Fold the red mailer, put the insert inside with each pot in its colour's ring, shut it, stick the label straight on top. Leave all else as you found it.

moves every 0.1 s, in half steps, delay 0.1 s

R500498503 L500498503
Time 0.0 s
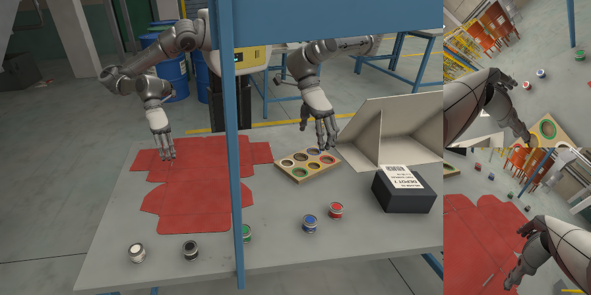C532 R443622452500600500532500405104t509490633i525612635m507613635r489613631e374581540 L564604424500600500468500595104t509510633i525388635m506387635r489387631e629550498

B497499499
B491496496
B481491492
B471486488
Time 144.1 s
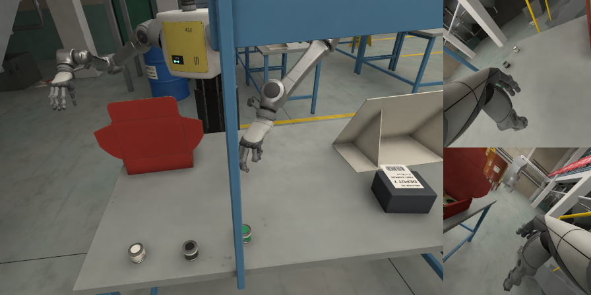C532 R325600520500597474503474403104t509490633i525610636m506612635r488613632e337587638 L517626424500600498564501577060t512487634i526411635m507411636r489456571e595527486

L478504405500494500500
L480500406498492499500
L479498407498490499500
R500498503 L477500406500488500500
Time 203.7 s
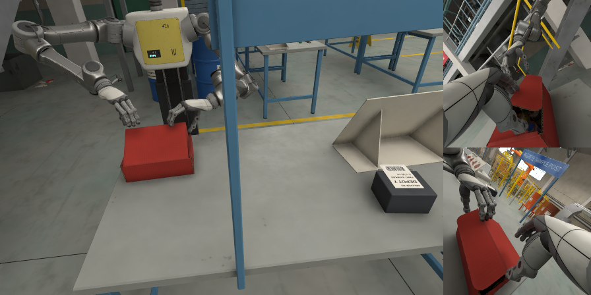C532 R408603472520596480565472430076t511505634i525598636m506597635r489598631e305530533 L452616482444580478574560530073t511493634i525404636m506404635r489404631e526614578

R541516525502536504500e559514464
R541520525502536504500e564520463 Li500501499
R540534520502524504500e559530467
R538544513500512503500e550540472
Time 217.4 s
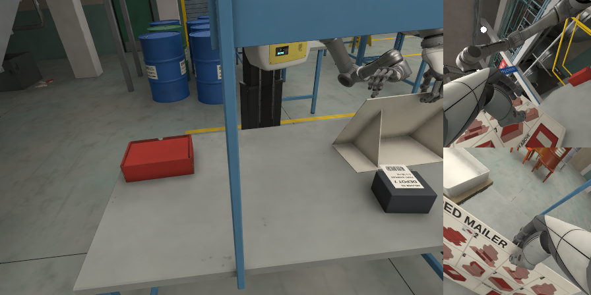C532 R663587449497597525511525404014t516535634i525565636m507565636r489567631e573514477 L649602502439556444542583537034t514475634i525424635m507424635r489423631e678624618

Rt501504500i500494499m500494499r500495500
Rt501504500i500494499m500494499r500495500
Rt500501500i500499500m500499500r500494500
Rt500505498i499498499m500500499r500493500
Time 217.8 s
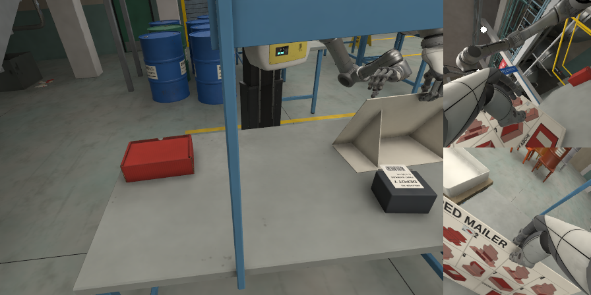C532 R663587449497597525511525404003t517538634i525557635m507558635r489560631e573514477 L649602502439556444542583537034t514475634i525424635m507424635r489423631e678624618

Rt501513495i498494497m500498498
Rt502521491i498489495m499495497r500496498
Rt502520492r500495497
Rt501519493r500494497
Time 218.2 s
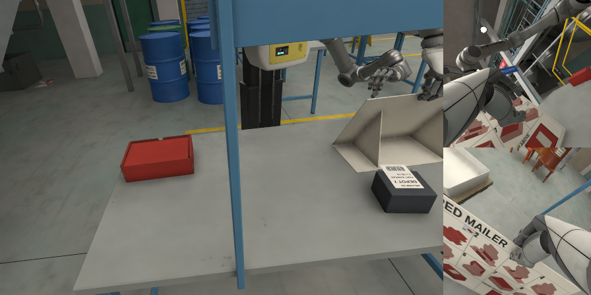C532 R663588449497597525511525404000t517541633i524556634m506557634r489556632e573514477 L649603502439556444542583537034t514475634i525424635m507424635r489423631e678624618

Rt501518493i498490496r500495498
R480496500t501518493m500496498
R450496498t501518493
R426496495t501518493
R418496494t501518493
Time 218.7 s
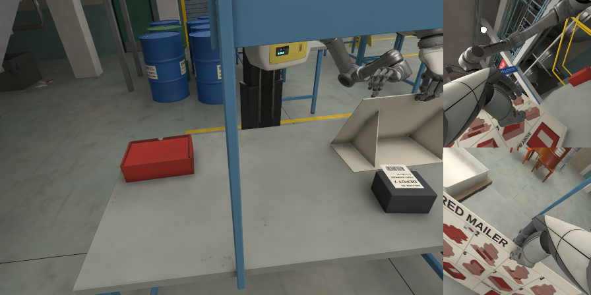C532 R659588449497597525511525404000t517542633i525556635m506556634r489556632e569512474 L650603502438556444542583537034t514475634i525424635m507424635r489423631e678624618

R420496493502500501500t501518493i498489495
R422496495t501518493e437482478
R424496496t501518493e439482482
R424496496t501518493e435484484
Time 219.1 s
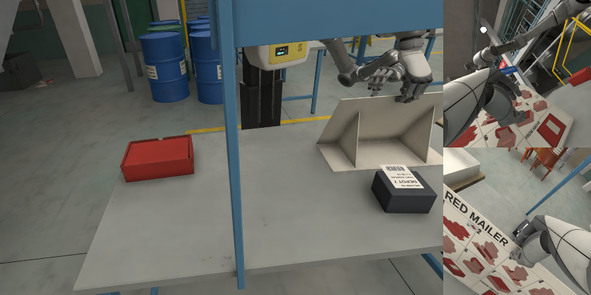C532 R642587447497597525511525404000t517542633i525556635m506556634r489555631e553508468 L649602502439556444542583537034t514475634i525424635m507424635r489423631e678624618

R422498495t501518493e435490484
R420496493t501518493e432490487
R422498495t501518493i497488495e433492490
R422498495t500518493e434494491
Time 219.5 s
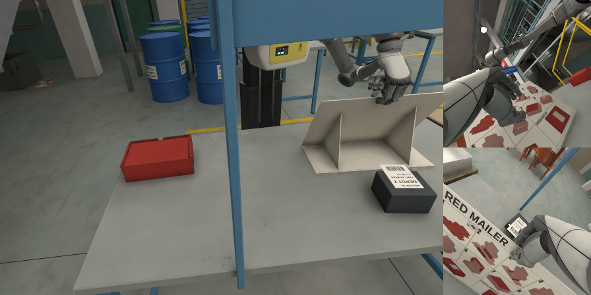C532 R626587446497597525511525404000t517542633i525556635m506556634r489555631e538504465 L649602502438556444542583537034t514475634i525424635m507424635r489423631e678624618

R422496495t500518493e435494494
R424496496t500518493e432494497
R424498496t500518493r500497499e433496500
R422498495t500518493e432498502
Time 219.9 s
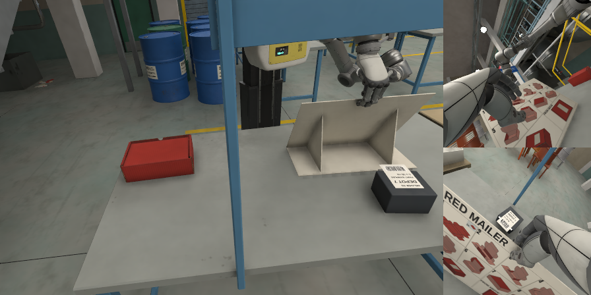C532 R610587445497597525511525404000t517542633i525556635m506556634r489555631e523502464 L649603502438556444542583537034t514475634i525424635m507424635r489423631e678624618

R422498495t500518493e432500505
R425498494t500518493e432498507
R424498496t500518493
R424498496t500518493
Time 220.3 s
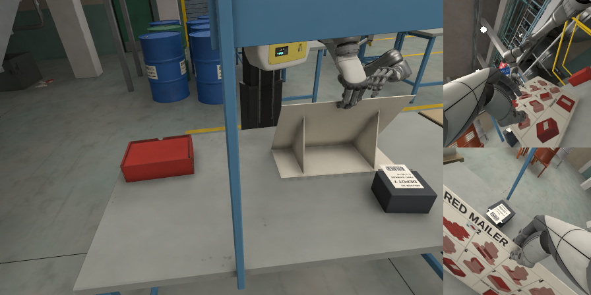C532 R594587444497597525511526404000t517541633i525556635m506556634r489555631e507502465 L649602502439556444542583537034t514475634i525424635m507424635r489423631e678624618

R422498495t500518493
R422498495t500518493i497488494
R424498496t500518493
R425498497t500518493e438500524
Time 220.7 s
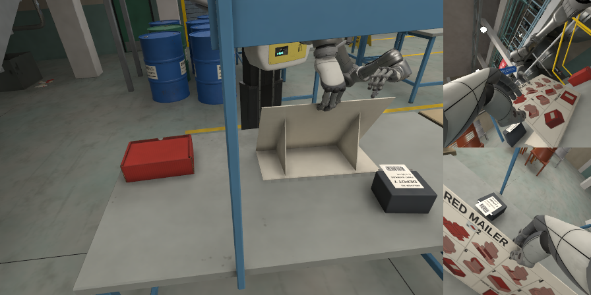C532 R578587443497597525511526404000t517541633i525556635m506556634r489555631e492502469 L649602502439556444542583537034t514475634i525424635m507424635r489423631e678624618

R425498494t500518493e440496528
R425496494t500518493m500497499e439502529
R425496497t500518493e437508531
R425498497t499518493e438508534
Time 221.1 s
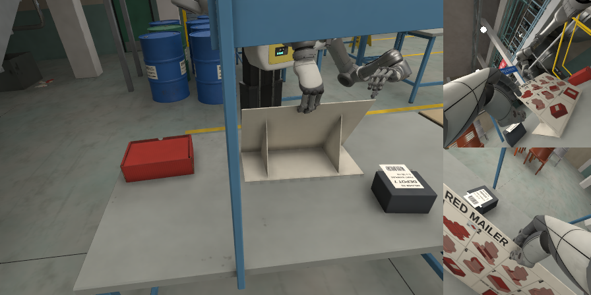C532 R562587441497597526511526404000t517542633i525556634m506556634r489554631e477503475 L649602502439556444542583537034t514475634i525424635m507424635r489423631e678624618

R440498498t499518493
R470498500t499518493
R494498501t499518493
Rt499518493
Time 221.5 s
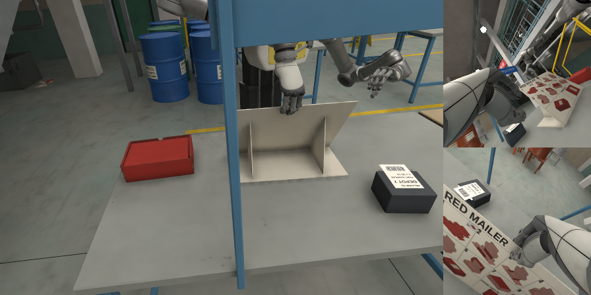C532 R550587441497597526511526404000t517542633i525556634m506556634r489554631e467504481 L649602502439556444542583537034t514475634i525424635m507424635r489423631e678624618

Rt499518493
Rt499517493
Rt499517493
R502496504t499517493
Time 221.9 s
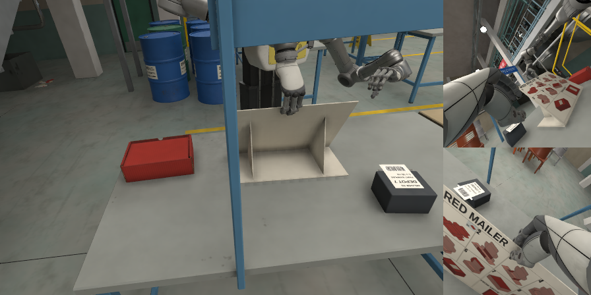C532 R550587440497597526511526404000t517541633i525556634m506556634r489555631e467504481 L649602502439556444542583537034t514475634i525424635m507424635r489423631e678624618

Rt499517493
Rt499517493
Rt499517493
Rt499517493
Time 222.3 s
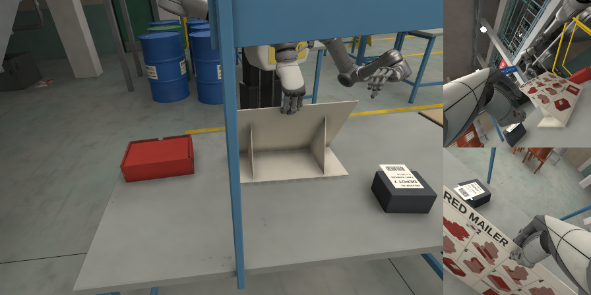C532 R551587441497597526511526404000t517541633i525556634m506556634r489554631e468504480 L649602502439556444542583537034t514475634i525424635m507424635r489423631e678624618

Rt499517493 L496500495500498500500
Rt499517493 L487508461504486498500
Rt498517493 L477516421507474498500
Rt498517493 L469518400508466496500e468524439
Rt498517493m500497498 L466516398506464495500e448532429
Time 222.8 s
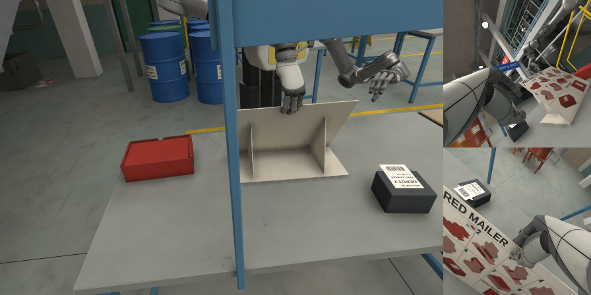C532 R551587441497597526511526404000t517541633i525556634m506556634r489554631e468504480 L647605493444558441539581543034t514475634i525424635m507424635r489423631e677625613

Rt498517494i497488495 L468514399506464495500e422538420
Rt498517494 L468516399506464495500e396542411
Rt498517494 L466516398506464495500e381536405
Rt498518493m500496498 L466516398506462495500e393522409
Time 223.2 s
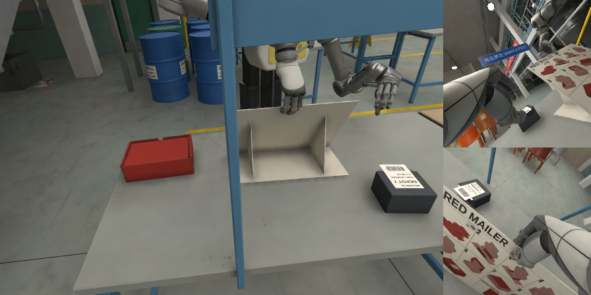C532 R551587441497597526511526404000t517541633i523556634m506556634r489554631e468504480 L641609471461563433529577557034t514475634i525424635m507424635r489423631e662632597

Rt498518493i499487494 L466518398506462495500e411506415
Rt498518493 L467518396506464495500e417498414
Rt498518493 L467516396506464495500e412490410
Rt498518493m500496499 L468514405506466495500e413482416
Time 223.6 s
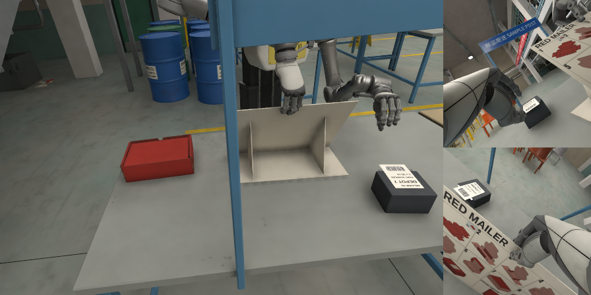C532 R551587441497597526511526404000t517541633i525556635m506555634r489554631e468504480 L634614448480568430515573567034t514475634i525424635m507424635r489423631e643634578

Rt498518493 L478508442504478495500e439486448
Rt498518493r500497498 L491500481500490497500e471494479
Rt498518493 L502498501
Rt498518493i496487494
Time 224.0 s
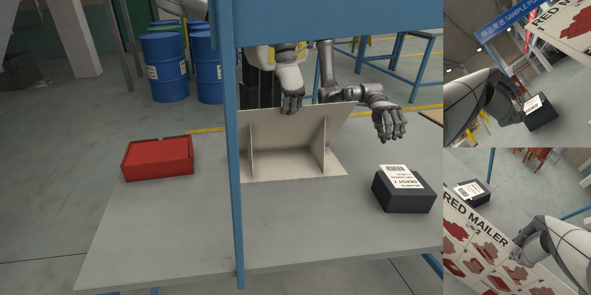C532 R550587440497597526511526404000t517541633i526555634m507555634r489554631e468504480 L630616435493571430507570571034t514475634i525424635m507424635r489423631e632632567

Rt498518493 L500502500
Rt498518493 L499526487494500501500e510498500
Rt498518493 L499550474490498500500e519498501
Rt498518493r500498499 L501560468489498502500e516496495
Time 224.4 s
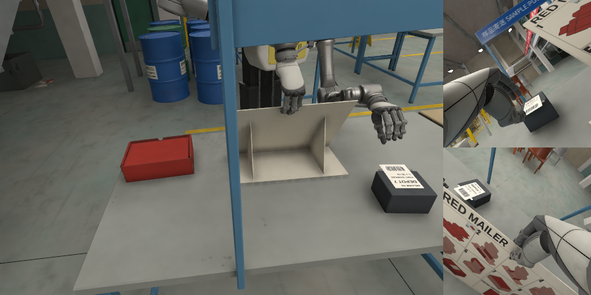C532 R551587441497597526511526404000t517541633i523556634m507555634r489555631e468504480 L630618433494570429506572570034t514475634i525424635m507424635r489423631e632632568

Rt497518493 L501556466489500502500e506494485
Rt497518493 L497538463e501488471
Rt497518493 L496520462496500499500e500482463
Rt497518493 L496506458e499478457
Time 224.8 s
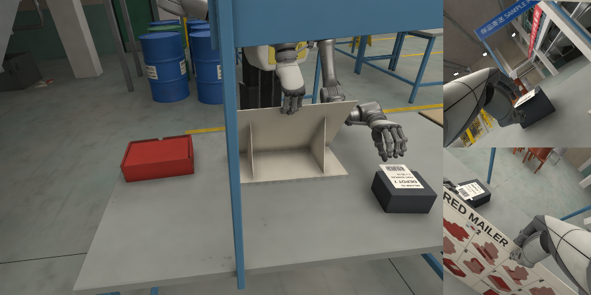C532 R551587441497597526511526404000t517541633i523556634m507555634r489555631e468504480 L630629425494565424505576565034t514475634i525424635m507424635r489423631e634631565

Rt497518493 L498504462e498480459
Rt497518493m499496497 L499500477e499486472
Rt497518493
Rt497518493
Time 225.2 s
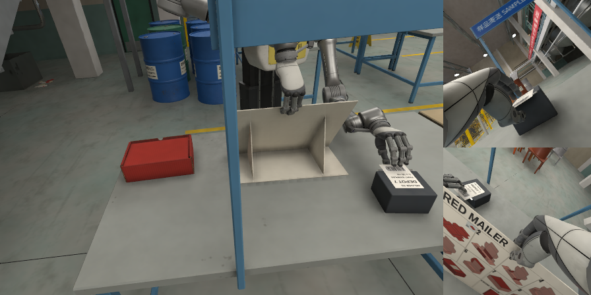C532 R551587440497597526511526404000t517541633i523556634m507555634r489555631e468504480 L629631417494564424505577564034t514475634i525424635m507424635r489423631e634627558

Rt497518494
Rt496518494m500495498
Rt496518494
Rt496518493 L503498502
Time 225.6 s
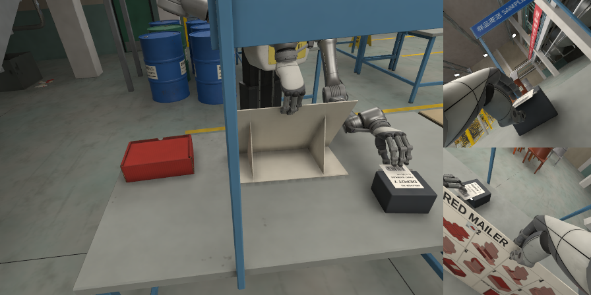C532 R551587441497597526511526404000t517541634i523556634m506555634r488555631e468504481 L629631417494564424505577564034t514475634i525424635m507424635r489423631e634627558

Rt496518492 L505496504
Rt496518492
Rt496518493
Rt496518493
Rt496518493
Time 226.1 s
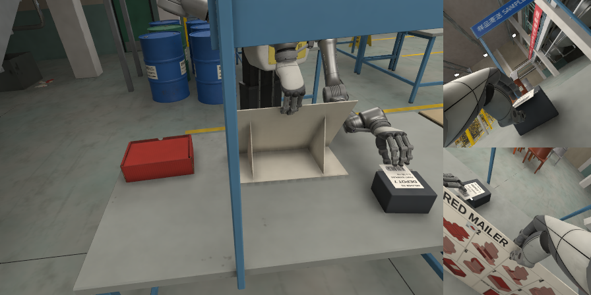C532 R551587441497597526511526404000t517541633i523555634m506555634r489555631e468504480 L630631417494564424505577564034t514475634i525424635m507424635r489423631e634627558

Rt496518493 Lt500498500i500503500m500503500r500503500
Rt495518493 L502496504t501496500i500505500m500505500r500505500
Rt495518493 Li500505500m500505500
Rt495518493 L500494503t501496501i500505500m500505500r500505500
Rt495518493i499488495 Li500505500m500505500r500505500e509496494
Rt495518493 L500494503t501496500i500505500m500505500r500505500
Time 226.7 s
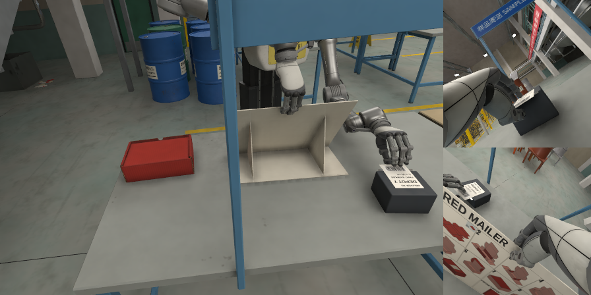C532 R551587441497597526511526404000t517541633i523555634m506555634r489555631e468504480 L630630417494564424505577564025t515471634i525430636m507430635r489428631e635627558

Rt495518493m500495497 Lt501495500i500505500m500505500r500505500
Rt495518493 L500492503t501494500i500505500m500505500r500505500
Rt495518493 Li500506500m500506500r500505500e509496494
Rt495518493 L500494503t501495500i500506500m500506500r500505500
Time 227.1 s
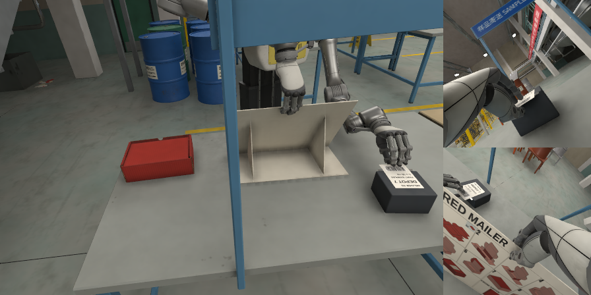C532 R551587441497597526511526404000t517541633i525555635m507555634r489555631e468504480 L630630417494564424505577564013t516465635i525436636m506436636r489435631e636627558

Rt495518493 Lt501495500i500506500m500506500r500505500
Rt495518493 L500494503t501495500i500506500m500505500r500505500
Rt495518493 L500492503t501495500r500505500
Rt495518493i497487494 Lt500496499i500503499m500502499r500506500
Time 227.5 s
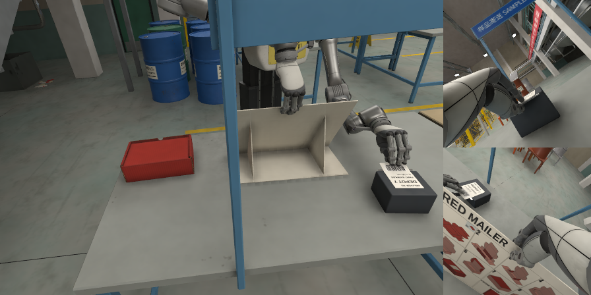C532 R551587441497597526511526404000t517541633i525555635m507555634r489555631e468504480 L630629418494564424505577564002t517461635i525443636m507443636r489441631e637627558

Rt495518493r500498500 L502494501t501491497i499504498m500503498r500506500
Rt495518493 L500492503t501487495i498506497m500504498
Rt495518493 L502490504t501486494i499505497r500502499
Rt495518493r500497499 L502490504t502484495i499506498m499504499r500503499
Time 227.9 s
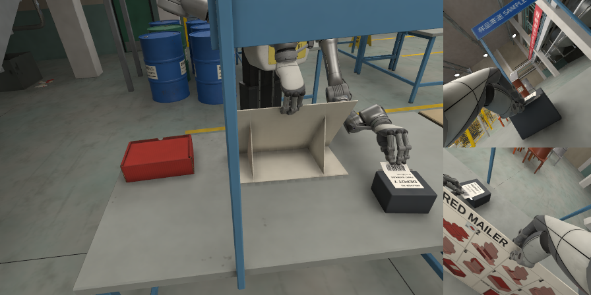C532 R551587441497597526511526404000t517541633i526555635m507555634r488555632e468504480 L630628417494564423505577564000t517460635i524446636m507445635r489447632e638627557

Rt495518493 L501484506t501484495
Rt495518493 L501476506t501485495r500502499
Rt495518493 L501468506t501486495m500504498r500502499
Rt494518493 L502466504t501487495i499506497
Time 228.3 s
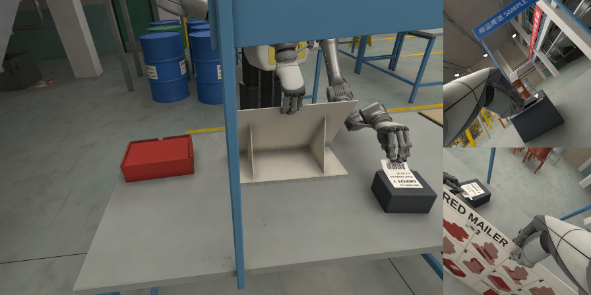C532 R551587441497597526511526404000t517541633i526555635m507555634r488554632e468504480 L630625417494564423505577564000t517458634i525446636m506445636r489449631e639626557

Rt494518493 L500452503t501487495m500505497
Rt494518493 L502422501t501487495
Rt494518493 L505406514499504502500t501486496
Rt494518493 L510416540499510502500t501486496i499504498
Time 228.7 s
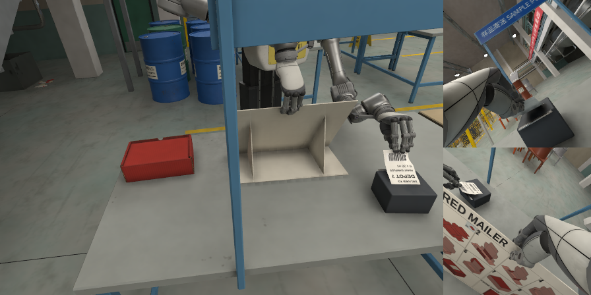C532 R551587441497597526511526404000t517541633i526555635m507555634r488554632e468504480 L630614417494564423505577564000t517458634i525448635m506445636r489450631e645624555

Rt494518493r501497499 L517444567497516500500t501486496
Rt494518493 L522476591497522500500t501486495
Rt494518493 L527500605498526503500t500486495
Rt494518493 L529508609498528503500t500486495
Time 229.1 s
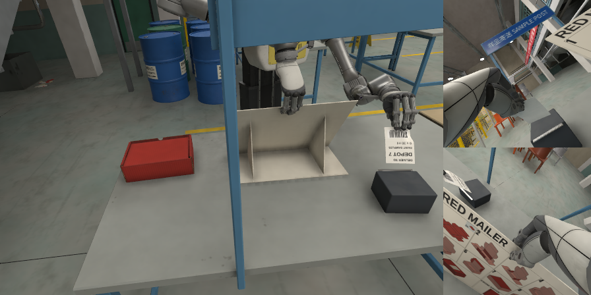C532 R551587441497597526511526404000t517541633i526555635m507555634r489554632e468504480 L632602430486563424511578562000t517458635i525448635m506445636r489450631e664621562

Rt494518493 L528508607496528502500t500486495
Rt494518493 L528506607496528502500t500486495
Rt495518493 L529502609498528503500t500486495
Rt495518493 L531500607498528503500t500486495
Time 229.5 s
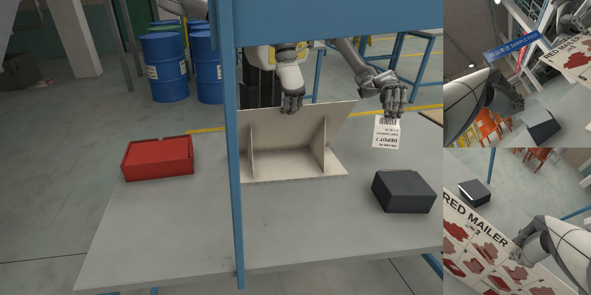C532 R551587441497597526511526404000t517541633i526555635m507555634r489554632e468504481 L638603452471561426522579557000t517458634i525448635m506445636r489450631e686616583

Rt495518493i496487493 L531500607498528503500t500486495
Rt495518493 L529496606498530503500t500486495
Rt495518493 L529496606496530502500t500486495
Rt495518493i498487494 L529498606496530502500t500486495
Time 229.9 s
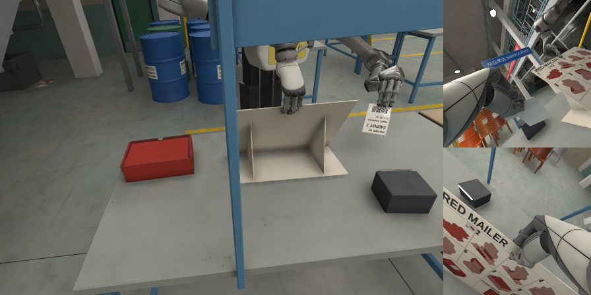C532 R551587441497597526511526404000t517541633i524555634m507555634r489554632e468504481 L643603475456559432531581550000t517458634i525448635m506445636r489450631e705599602

Rt495518493 L528500607498530503500t500486495
Rt494518493 L526500606498530503500t500486495e538404553
Rt494518493 L520500587498526503500t500486495e524428538
Rt495518493 L510500547t500486495e512462514
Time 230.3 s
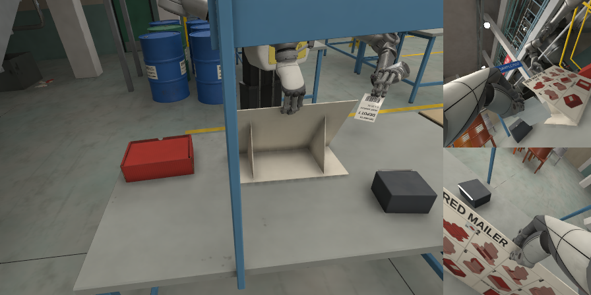C532 R551587441497597526511526404000t517541633i526555634m507555634r489554632e468504480 L649602497443557441539582541000t517458634i525448635m506445636r489450631e715579616

Rt495518493 Lt500486495e504488498
Rt495518493 Lt500486495i499503498
Rt495518493 Lt500486495
Rt495518493 L500498503t500486495
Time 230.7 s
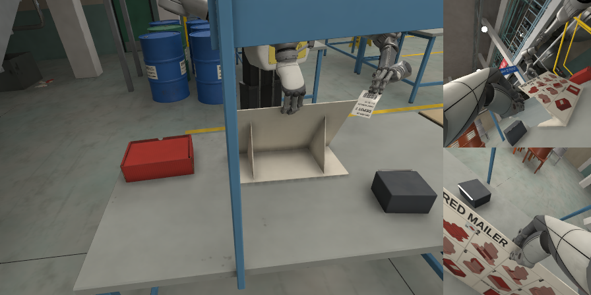C532 R551587441497597526511526404000t517541633i526555634m507555634r489554632e468504480 L650602503439556444541583538000t517458634i525448635m506445636r489450631e716574618

R502496504t495518494 Lt499486495
R528498503500502500500t495518494 Lt499486495
R559498501500504500500t495518493m499496498 Lt499486495
R579498501500504500500t495519493 Lt499486495
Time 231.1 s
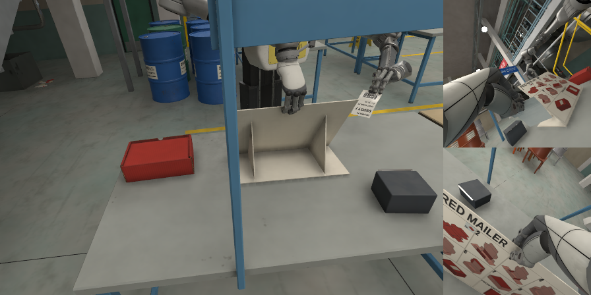C532 R553587441497597526510526404000t517540634i526555634m507555634r489554632e470504479 L650602503439556444541583538000t517458634i525447635m506445636r489450631e716574618

R582496500498504499500t495519492r500496498 Lt499486495
R580496502498504499500t495519493m500495497e578492468 Lt499486495
R578496503498504499500t495518493 Lt499486495
R576496504498504499500t495518493 L498498503t499486495
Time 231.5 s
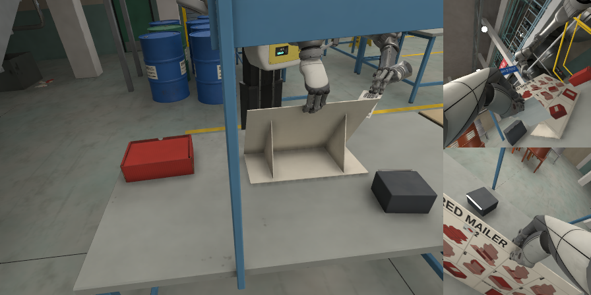C532 R570587440498596526507526404000t517540634i526554634m506555634r489555632e485502471 L650603503439556444541583538000t517458634i525447635m506445636r489450631e716574618

R578496505498504499500t495519493m500496498 Lt499486495
R578498505t495519493 Lt499486495
R578498505498502499500t495519493e582500483 Lt499486495
R576498509t495519493e581498488 Lt499486495
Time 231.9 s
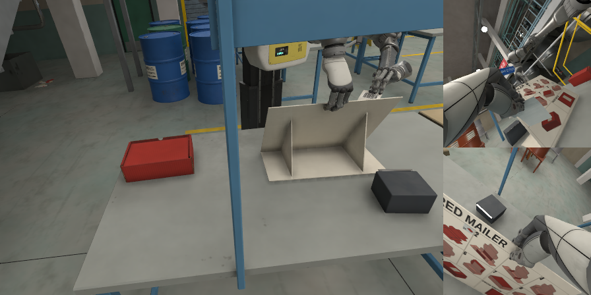C532 R587587441498597526505526404000t517540634i526554634m507555634r489555632e502502466 L650603503439556444541583538000t517458634i525447635m506445636r489450631e716574618

R576498511t495519493e579502491 Lt499486495
R576498511t495519493i496487494e578508493 Lt499486495
R576496509t495519493e580508497 Lt499486495
R577496510t495519493 Lt499486495
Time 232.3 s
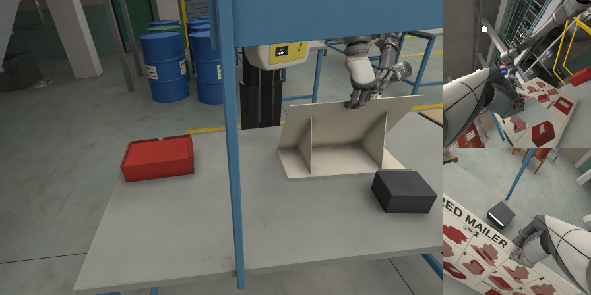C532 R604587443498597526504526404000t517540634i526554634m507555634r489555632e518502464 L650603503439556444541583538000t517458634i525447635m506445636r489450631e716574618

R576498511t495519493 Lt498486495i499503499
R576498511t495519493 Lt498486495
R574496510t495519493 Lt498486495
R574498510t495519493e578512513 Lt498486495i499504498
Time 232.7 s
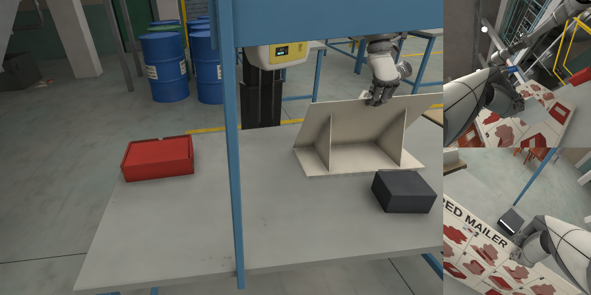C532 R621587444498597526504526404000t517540634i525554634m507555634r489555632e534504464 L650603503439556444541583538000t517458634i525447635m506445635r489450631e716574618

R574498510t496519493e578512515 Lt498486495
R572496511t496519493e574516517 Lt498486495
R567496510t496519493e570516519 Lt498486495
R563496509t496519493 Lt498486495
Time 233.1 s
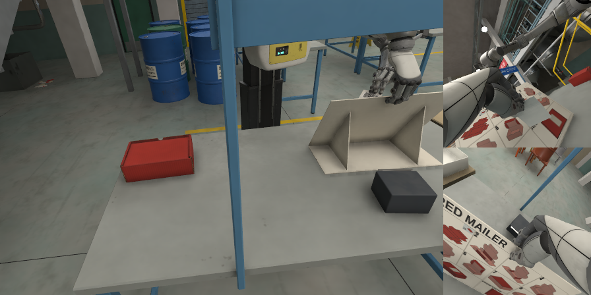C532 R638587446498596526504526404000t517540634i525554634m507555634r489555632e550506467 L650603503439556444541583538000t517458634i525447635m506445635r489450631e716574618

R562496511t496519493 Lt498486495
R560498509t496519493 Lt498486495
R560498509t496519493 Lt498486495
R557498510t496519493 Lt498486495
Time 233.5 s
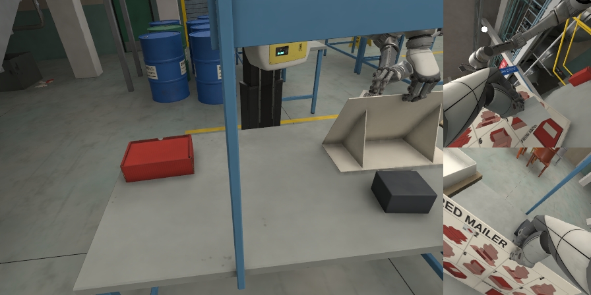C532 R652587448498597526504526404000t517540634i525554634m507555634r489555632e563510472 L650603503439556444541583538000t517458634i525447635m506445635r489450631e716574618

R554498510t496519493 Lt498486495
R534498508t496519493 Lt497486495
Rt496519493 Lt497486495
Rt496519493 Lt497486495
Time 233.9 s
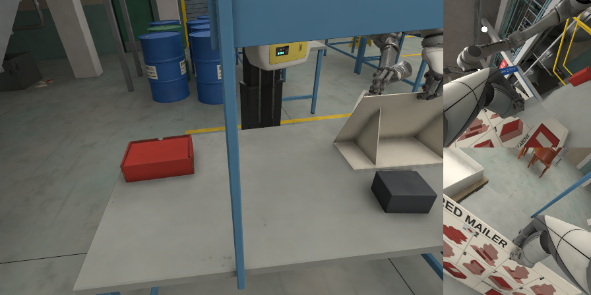C532 R663587449498597526504526404000t517540634i525554634m507555634r489555632e574514477 L650603503439556444541583538000t517458634i525447635m506445635r489450631e716574618

R494496501t496519493 Lt497486495
Rt496515494i497490495m499497498 Lt497486495
Rt499506498i499496498m500499499r500499499 Lt497486495
Rt500499500i501500500m500501500r500501500 Lt497486495
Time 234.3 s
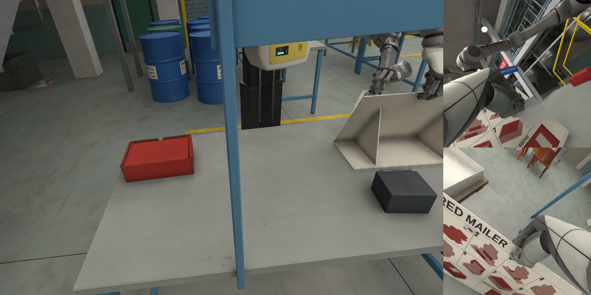C532 R663587449499597526504526403000t517540634i525554634m507555634r489554632e574514477 L650603503439556444541583538000t517458634i525447635m506445635r489450631e716574618

Ri501501500 Lt497486495
Rt500499500m500501500r500501500 Lt497486495
Rt500499500i499501500m500501500r500501500 Lt497486495
Rt500498500i499502500m500503500r500503500 Lt497486495
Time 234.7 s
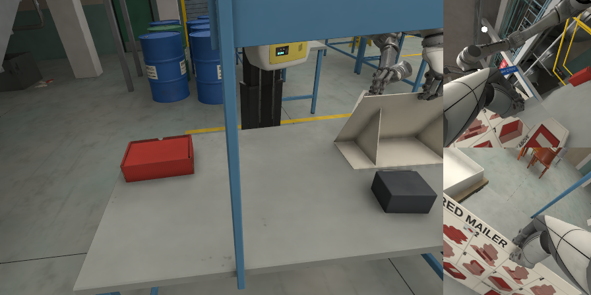C532 R663587449499597526504526403002t517538634i526557635m507557634r489556632e574514477 L650603503439556444541583538000t517458634i525447635m506445635r489450631e716574618

Rt499494500i500508500m500508500r500507500 Lt497486495
Rt499491500i500514500m500512501r500512500 Lt497486495
Rt498489500i500515500m500514501r500515500 Lt497486495
Rt498489500i500513501m500513501r500509499 Lt496486495i499503499
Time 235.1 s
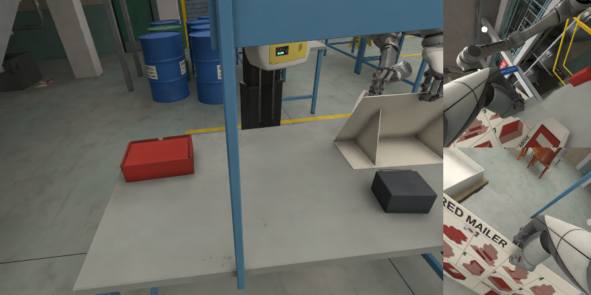C532 R663587449499597525504525403020t515531634i525567635m507567635r489566632e574514477 L650603503439556444541583538000t517458634i525447635m506445635r489450631e716574618

Rt498489500i500511500m500512500r500513499 Lt496486495
Rt498489500i500511500m500511500r500512500 Lt496486495
Rt498490500i499510500m500510500r500513500 Lt496486495
Rt499494500 Lt496486495
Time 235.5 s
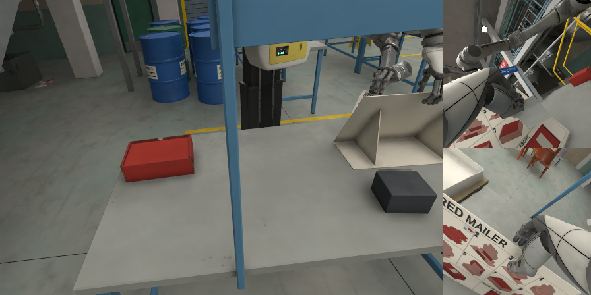C532 R663587449499597525504526403049t513517634i525582635m507582635r489582631e574514477 L650603503439556444541583538000t517458634i524446636m506445635r489450631e716574618

Rt500498500 Lt496486495
Ri500501500 Lt496486495
Rt500501500 Lt496486495
Lt496486495
Lt496486495
Lt496487495
Lt496487495
R497496500 Lt496487495
